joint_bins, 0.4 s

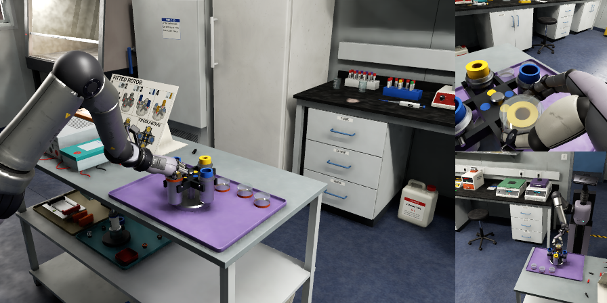R joints 148 21 15 126 44 49 15, 545 -162 134, 64 32 -70, 46 -89 0, 45, tips 15 10 105, 20 67 106, 6 67 105, -8 36 47. Torso joints 695. Base. Camera -168 -946 627, 72 59 -38, 63 -77 0

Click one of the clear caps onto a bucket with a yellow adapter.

137 127 127 129 136 123 121 94 127 130 127 128 127 128 128 128 128 128 128 128 128 128 128 128
